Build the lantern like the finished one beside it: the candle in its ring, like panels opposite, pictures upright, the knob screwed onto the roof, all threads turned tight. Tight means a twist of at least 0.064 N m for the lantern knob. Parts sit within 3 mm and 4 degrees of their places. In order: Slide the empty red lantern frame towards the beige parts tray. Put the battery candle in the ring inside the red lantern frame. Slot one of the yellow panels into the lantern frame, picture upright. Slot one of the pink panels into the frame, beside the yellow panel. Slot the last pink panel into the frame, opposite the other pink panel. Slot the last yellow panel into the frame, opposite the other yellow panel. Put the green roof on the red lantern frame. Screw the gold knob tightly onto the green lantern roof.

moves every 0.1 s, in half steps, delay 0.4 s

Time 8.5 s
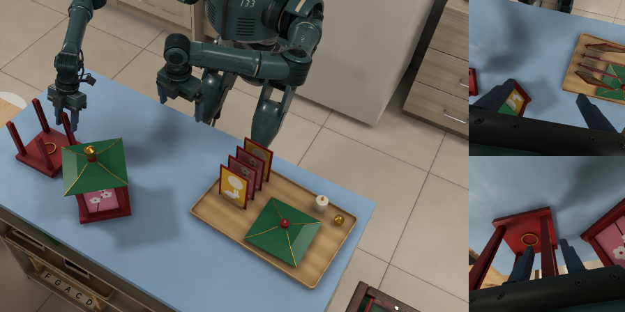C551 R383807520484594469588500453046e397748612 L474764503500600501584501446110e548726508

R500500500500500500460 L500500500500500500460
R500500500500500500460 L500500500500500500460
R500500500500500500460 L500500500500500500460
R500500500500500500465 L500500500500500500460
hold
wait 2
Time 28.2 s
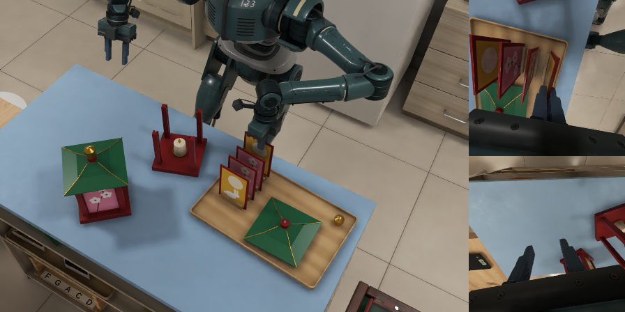C551 R417786574489594466595500469046e394744661 L532794498499600499557501582003e607744515

L443412514500510500500
L440430515500520500500
L443450514500532500500e442462488
L444464516500538500500e447456496
L438470517500540500500e443458498
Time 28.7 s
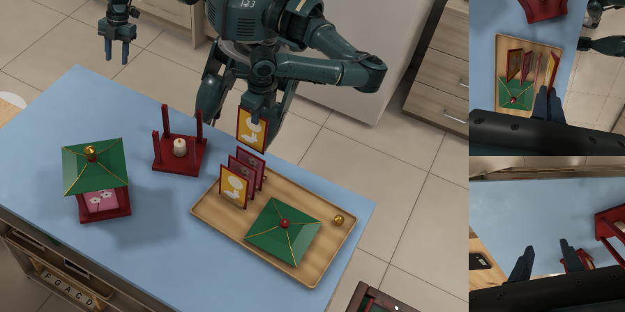C551 R417786574489594466595500469046e394744661 L525767500499600499558501581003e599734512

L428470519500540500500e431464498
L416470520500540500500e422458503
L410472523500540500500e414460506
L406472524500540500500e410470509
L407474526500540500500e407480512
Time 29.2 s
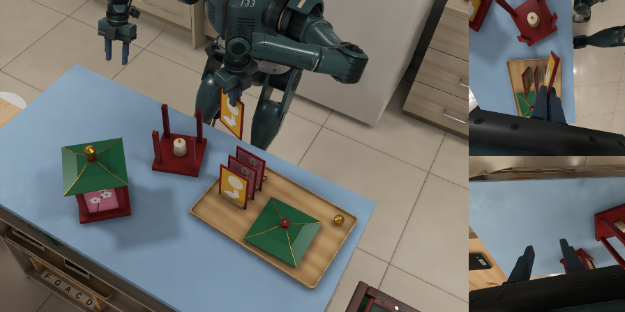C551 R417786574489594467595500469046e394744661 L509755504499600500580501560003e583724509

L407474526500540500500e408474523
L406474524500538500500e412468533
L408472523500538502500e410474537
L418480522500540502500
L436488517498540500500
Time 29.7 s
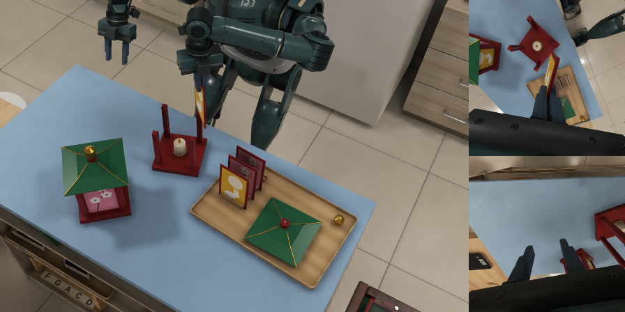C551 R417786574489594466595500469046e394744661 L485748510500600500596500527003e560715510

L445504514498534500500
L441524515500524500500
L447548514500514500500
L463566509
L482566505
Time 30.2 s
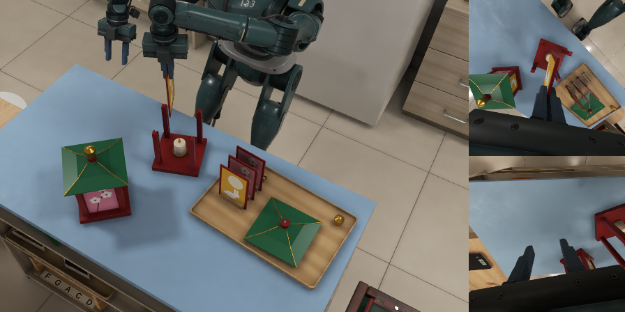C551 R417786574489594466595500469046e394744661 L465743515500600500600500492003e538710518

L494548501
L500526500
L500512500
hold
hold
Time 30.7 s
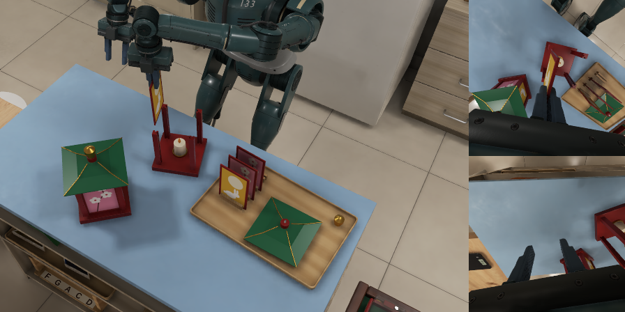C551 R417786574489594466595500469046e394744661 L455757518500600500599500484003e529717520

hold
L502504502
L503510504
L502518502
L500520500
L500520500500500502500
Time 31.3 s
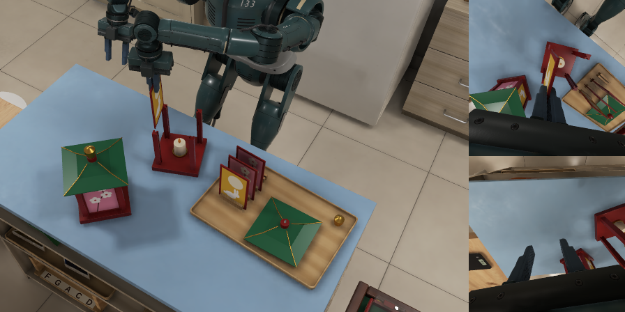C551 R417786574489594466595500469046e394744661 L455759518500600500599500484003e529718518

L500516500
hold
L500502500
hold
hold
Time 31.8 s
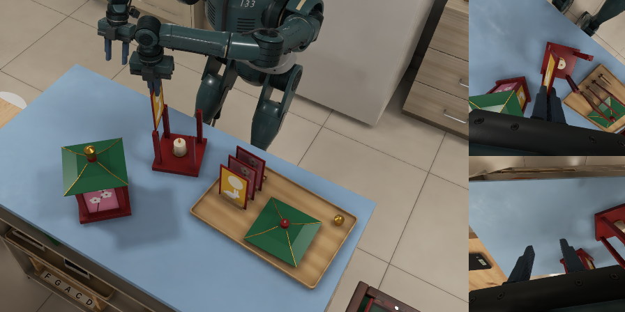C551 R417786574489594466595500469046e394744661 L455764518499600500599501484003e530720517

L500510500
L500524500
L500548500
L500568500
L500584500
L500588500e500534488
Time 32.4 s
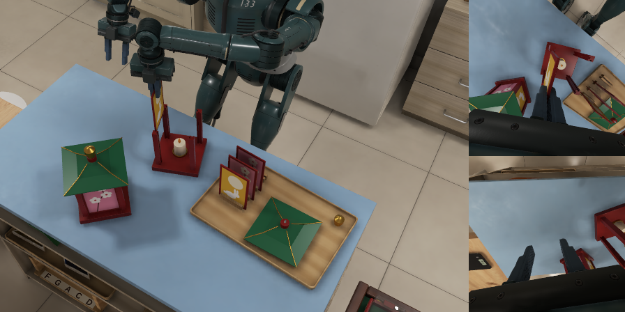C551 R417786574489594466595500469046e394744661 L455766518499600500599501484003e530721517

L502588502500502500500
L502582500
L500570500
L500552500
L500534502
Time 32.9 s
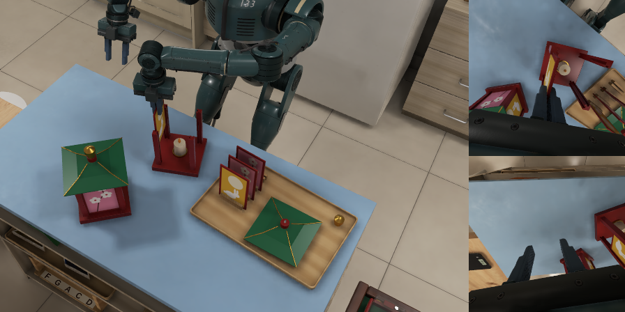C551 R417786574489594466595500469046e394744661 L455785518499600500599501484003e531729513

L500522500
L500512500
hold
hold
L502504502500500498519
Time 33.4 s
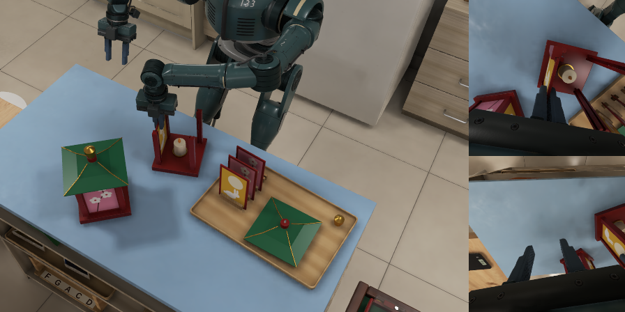C551 R417786574489594466595500469046e394744661 L455799518499600500599501483003e531736512

hold
hold
hold
hold
hold
L498494500
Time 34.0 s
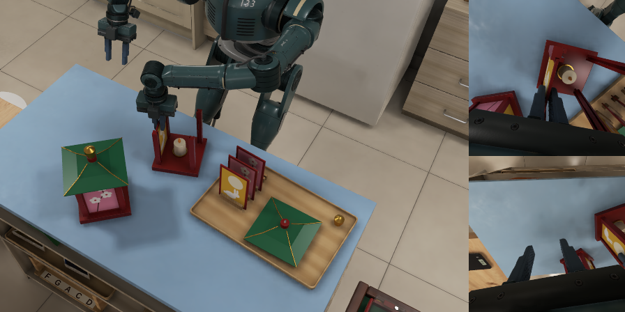C551 R417786574489594466595500469046e394744661 L455800518500600500599500483013e530737512

L498484500
L500468500
L502448500
L509440495500498502500
L521446491500494502500
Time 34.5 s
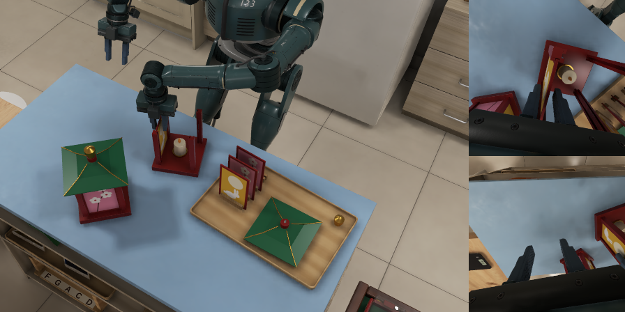C551 R417786574489594466595500469046e394744661 L455800518500600500599500483022e530737512

L538464484500486500500
L551482478500476498500
L563492473500466500500
L572498469500462500500e574488479
L580498466500462500500e580490480
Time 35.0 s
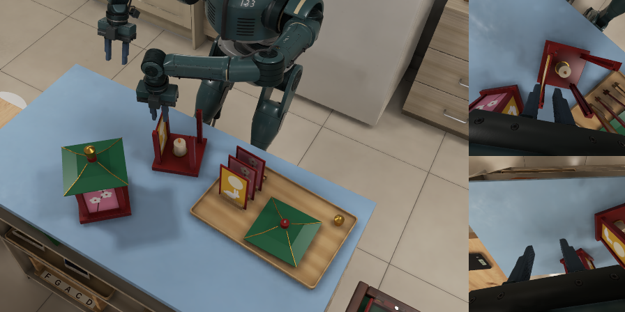C551 R417786574489594466595500469046e394744661 L457788517499600500599501485022e533731512

L582498466502462500500e583492484
L582498466502462500500
L582498466500462500500
L582496466500464500500
L584496468500464498500
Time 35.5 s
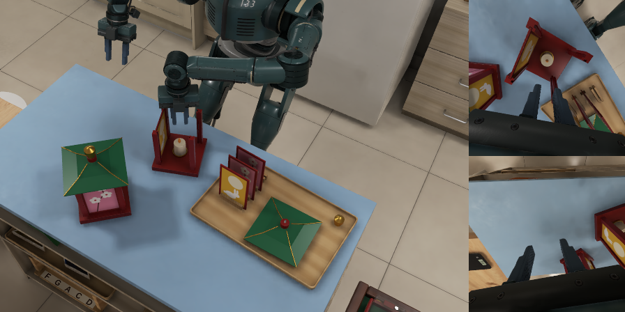C551 R417786574489594466595500469046e394744661 L474785510499600499599501514022e550728507

L584498466502462498500
L582498466500462500500
L582498466500462500500e575504513
L582496466500462500500e573504518
L576496469500464500500e567508518
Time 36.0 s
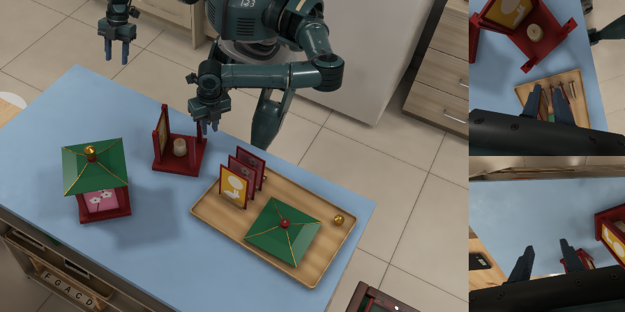C551 R417786574489594466595500469046e394744661 L496784502499600500589501546022e572728505

L567498472500464500500e555512516
L553508478500472498500e542510514
L540522484500484498500
L527530490500494500500
L513528494500498500500
